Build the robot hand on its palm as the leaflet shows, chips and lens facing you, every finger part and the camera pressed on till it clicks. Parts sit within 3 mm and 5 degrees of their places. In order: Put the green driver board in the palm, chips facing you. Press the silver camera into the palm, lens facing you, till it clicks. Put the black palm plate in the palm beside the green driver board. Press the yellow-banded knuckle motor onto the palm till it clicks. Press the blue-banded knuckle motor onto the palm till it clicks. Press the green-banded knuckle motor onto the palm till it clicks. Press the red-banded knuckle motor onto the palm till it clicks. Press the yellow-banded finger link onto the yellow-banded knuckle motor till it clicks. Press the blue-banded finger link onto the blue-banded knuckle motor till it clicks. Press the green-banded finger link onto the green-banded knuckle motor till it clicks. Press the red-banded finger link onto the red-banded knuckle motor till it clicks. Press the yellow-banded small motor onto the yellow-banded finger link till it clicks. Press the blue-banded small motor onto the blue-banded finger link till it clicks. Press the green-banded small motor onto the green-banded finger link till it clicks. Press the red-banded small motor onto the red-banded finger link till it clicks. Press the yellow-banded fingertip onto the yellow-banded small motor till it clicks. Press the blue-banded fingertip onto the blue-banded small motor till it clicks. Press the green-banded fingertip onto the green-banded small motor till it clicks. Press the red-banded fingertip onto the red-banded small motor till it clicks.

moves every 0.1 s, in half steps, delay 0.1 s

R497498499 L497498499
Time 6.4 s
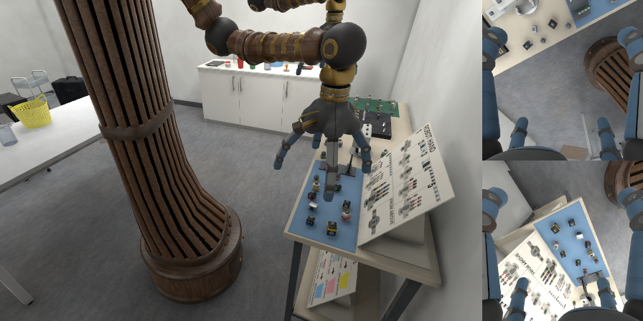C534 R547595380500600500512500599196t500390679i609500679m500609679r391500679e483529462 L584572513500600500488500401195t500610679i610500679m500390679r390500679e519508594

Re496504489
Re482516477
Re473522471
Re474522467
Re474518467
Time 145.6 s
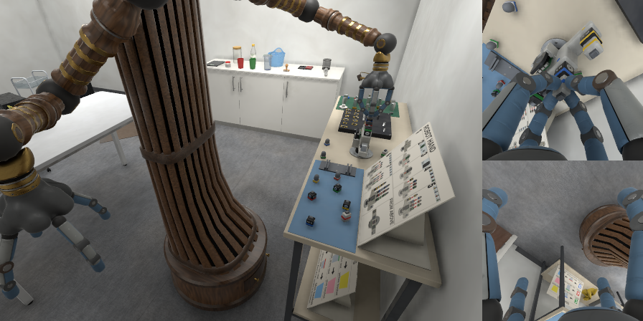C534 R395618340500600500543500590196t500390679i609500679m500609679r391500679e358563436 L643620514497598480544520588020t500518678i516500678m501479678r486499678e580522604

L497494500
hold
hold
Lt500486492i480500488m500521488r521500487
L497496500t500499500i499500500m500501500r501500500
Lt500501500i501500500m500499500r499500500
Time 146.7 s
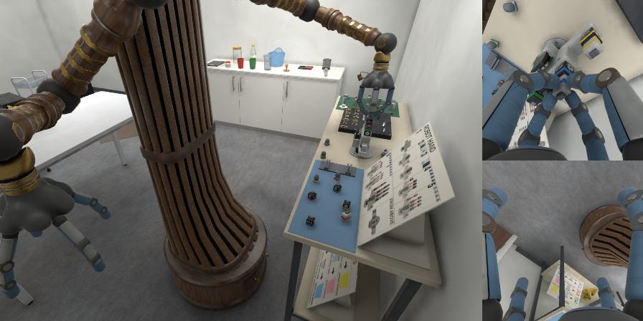C534 R395617340500600500543500590196t500390679i609500679m500609679r391500679e358563436 L643620514496598480544520588026t500522678i519500678m501476678r482500679e580522604

Lt500503501i505500501m499498501
Lt500500501m499501501
hold
Lm500501500
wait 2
L496480501t500503500i503500500m500497500r498500500
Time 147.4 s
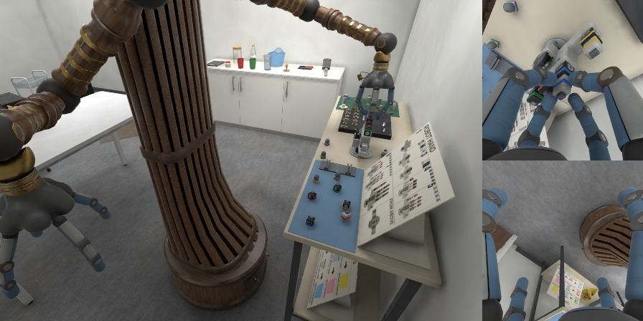C534 R395617340500600500543500590196t500390679i609500679m500609679r391500679e358563436 L643620514496598480544520588033t500526679i526500679m500474679r474500679e580522604

L499460498
L511448484503508498500m500498500
L525450463509518496500
L539484443515530494500e563470424
L550526430517538492500e570490397
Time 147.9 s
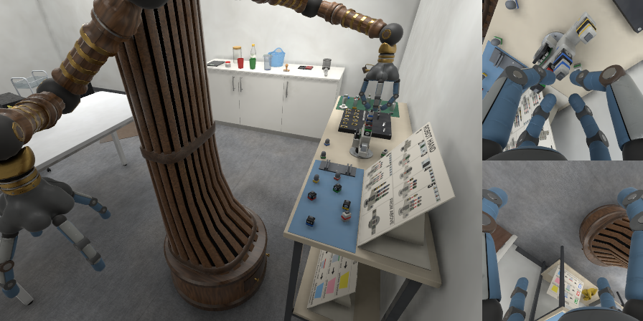C534 R395617340500600500543500590196t500390679i609500679m500609679r391500679e358563436 L646610511497598483550516585038t500529679i528500679m500471679r472500679e584516601

L550558430518538494500e559510390
L544574439515534494500e546526392
L531592454511524494500e528540408
L518604474508514497500
L507598490503508498500
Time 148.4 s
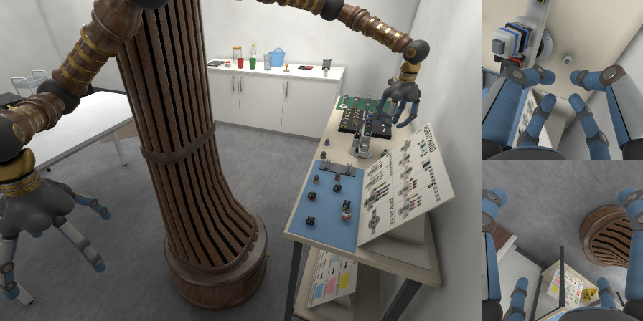C534 R395617339500600500543500590196t500390679i609500679m500609679r391500679e358563436 L658626494498600498575503566038t500529679i529500679m500471679r472500679e599520572

L500584497
L500562503
L497540502e496518488
L497518502
hold
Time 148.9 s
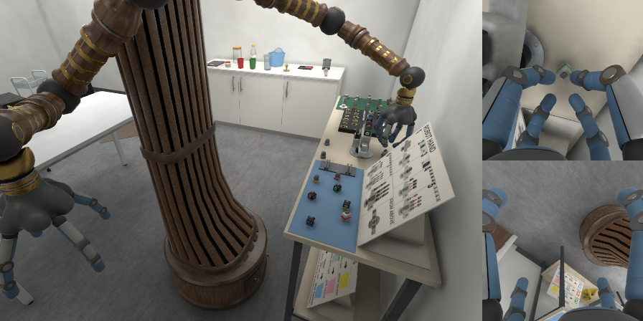C534 R395617340500600500543500590196t500390679i609500679m500609679r391500679e358563436 L659647492498600499577502564038t500529679i529500679m500471679r472500679e598532563

hold
hold
hold
hold
L500498503
hold
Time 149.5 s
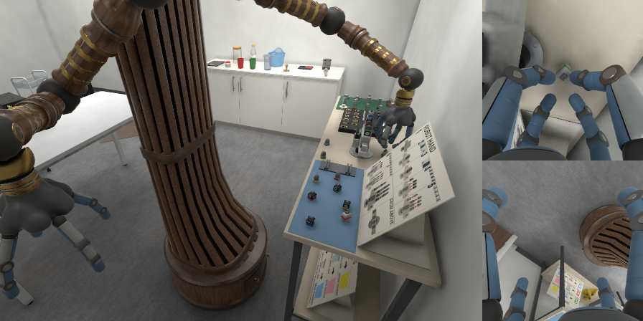C534 R395617340500600500543500590196t500390679i609500679m500609679r391500679e358563436 L660647492499600499577501564038t500529679i529500679m500471679r472500679e598532563

hold
L500500500
hold
L498498501
L497510502t500494500i496500500m500505500r504500500
L498532504502500499500
